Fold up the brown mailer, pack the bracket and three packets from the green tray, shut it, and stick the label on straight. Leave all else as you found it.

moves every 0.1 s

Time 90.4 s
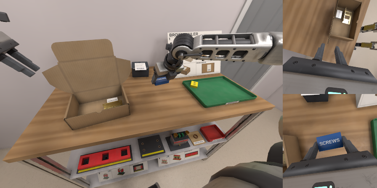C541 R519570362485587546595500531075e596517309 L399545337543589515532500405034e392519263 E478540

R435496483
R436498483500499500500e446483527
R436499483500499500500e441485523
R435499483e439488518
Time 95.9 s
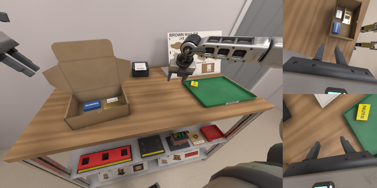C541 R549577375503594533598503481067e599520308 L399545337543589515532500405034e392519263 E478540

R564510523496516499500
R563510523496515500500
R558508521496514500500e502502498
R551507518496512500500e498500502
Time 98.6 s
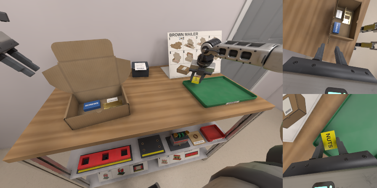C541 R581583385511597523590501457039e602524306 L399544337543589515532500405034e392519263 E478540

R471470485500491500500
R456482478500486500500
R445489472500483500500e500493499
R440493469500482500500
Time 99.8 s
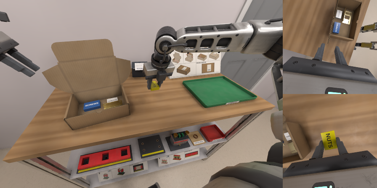C541 R509570348493597525596500529039e585512316 L399545337543589515532500405034e392519263 E478540

R438498474500494501500e451486519
R438500477e444488517
R437501478e440491514
R437501478e438493509
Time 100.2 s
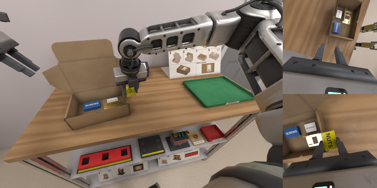C541 R482570338492597525595500532039e561507323 L399545337543589515532500405034e392519263 E478540

R437501478e437495503
R437501479
R437500479
R437500479
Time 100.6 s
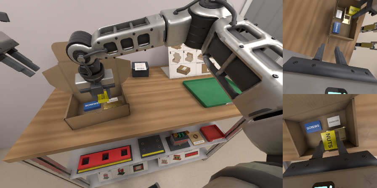C541 R455571329492597524595500532039e534506323 L399545337543589515532500405034e392519263 E478540

R441501480
R463501487
R488500496
hold
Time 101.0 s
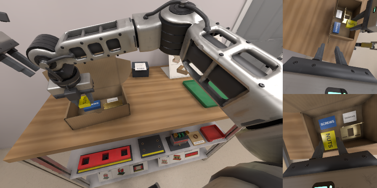C541 R442571324491597525595500532039e518508318 L399545337543589515532500405034e392519263 E478540

R501499502
R500502501
R500518500
R501535500
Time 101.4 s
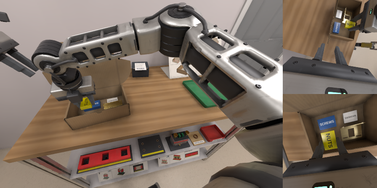C541 R442576324491597525595500532039e518509319 L399545337543589515532500405034e392519263 E478540

R500542500
R500539500
R500530499
R500522500500499500512
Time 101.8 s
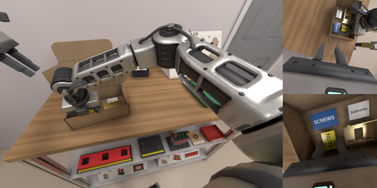C541 R442591324491597525595500532039e516517320 L399545337543589515532500405034e392519263 E478540

R500512500
hold
hold
hold
hold
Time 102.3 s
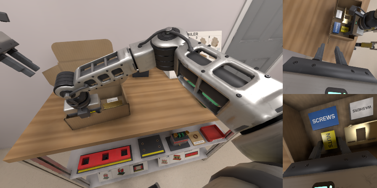C541 R442593324491597525594500533051e515519320 L399545337543589515532500405034e392519263 E478540

R500475500
R501450501
R504442502e510468496
R510449505500498499483
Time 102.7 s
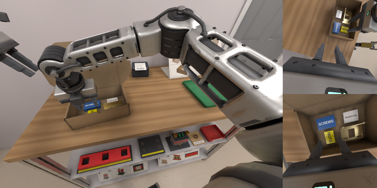C541 R443574325491596525594500533051e518510319 L399545337543589515532500405034e392519263 E478540

R525463513500494498500
R542476521500490497500
R551484526501488497500
R552485526501487497500
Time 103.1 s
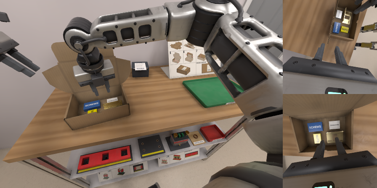C541 R461564334491597524588496547034e535504322 L399545337543589515532500405034e392519263 E478540

R551485526501487496500
R551485526501487496500
R551486526501488496500
R550485526501488496500e545500494
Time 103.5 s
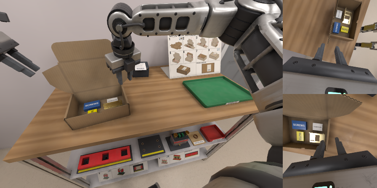C541 R483557345491597524577491563034e557505323 L399545337543589515532500405034e392519263 E478540

R542485527501486497500e537501493
R531486527501484498500
R517488524500477502500
R505490520498469506500
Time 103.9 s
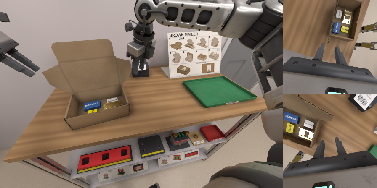C541 R494551355483596521556492583034e571506321 L399545337543589515532500405034e392519263 E478540

R498492519498465508500
R494492519498464509500
R491491518498464509500
R489491518498464509500
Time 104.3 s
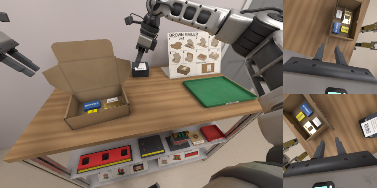C541 R492547364464593503507499600034e571512323 L399545337543589515532500405034e392519263 E478540

R488491518498463509500
R490492517498466509500
R494495510499479506500
hold
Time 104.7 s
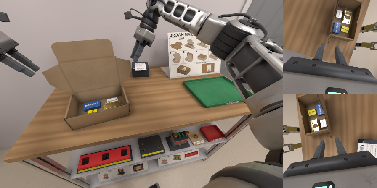C541 R488545369457589484468501595034e559516326 L399545337543589515532500405034e392519262 E478540

R500499501501499500500
hold
hold
R494514498 L507513504
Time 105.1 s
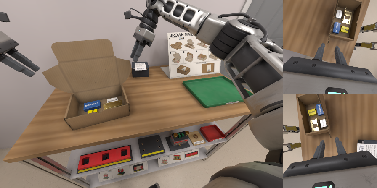C541 R488545369457589485468500595034e559515326 L400545338543589515532500405034e392519263 E478540

R488527495 L513525508499499500500
R486529495 L513529508
R489522496500499500466 L510522505500500500466
R494512497e499502500 L506512502
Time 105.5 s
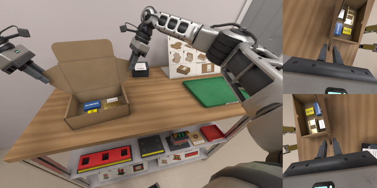C541 R483556367457589485467500594005e559520327 L405556340543589514533499406005e391524263 E478540

hold
hold
R500501500500502500500 L501501500500499500500
R500501497500508500500 L502501497500493500500
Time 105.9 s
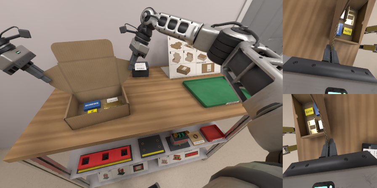C541 R483556367457589486470500595002e559519327 L405556340543589516535500406002e391525263 E478540

R501501493500516500500 L504501493500484500500
R501501488500526500500 L507501490500474500500
R500501484499534500500 L511501487500467500500
R498501481499539500500 L514501487500462500500
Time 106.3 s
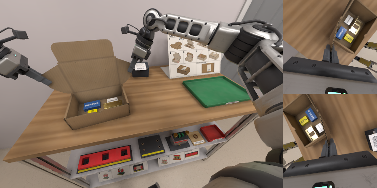C541 R483556362454589505511500599002e569518325 L408556335532589532570500429002e381527251 E478540

R495500480499541500500 L517501488499459500500
R492500481499542500500 L519501490499458500500e494489486
R489500483499542500500 L520501493499459500500
R486500485499542500500e474476501 L520501496499459500500
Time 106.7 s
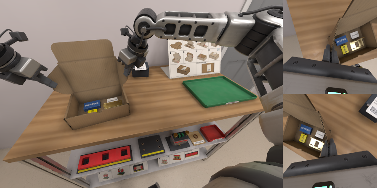C541 R480556354466589531567500575002e571511322 L415556332508589545599500483002e378523244 E478540

R484500487499541499500e464475501 L520501499499460500500
R485500490499537499500 L518501502500463500500
R487501493500532500500 L516501503500469500500
R491502495502522501500 L511502501502479500500
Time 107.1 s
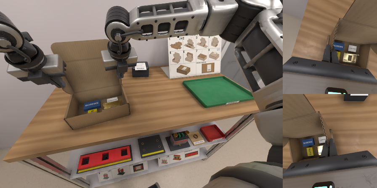C541 R474556349485589544595500532002e556502323 L422556332484589544594500534002e384518253 E478540

R496504495505512502500 L507504498506489502500
R501508492512504504500 L505509493512496504500
R504512489518501506500 L504513489518499507500
R505515487522500507500 L504516488521500508500
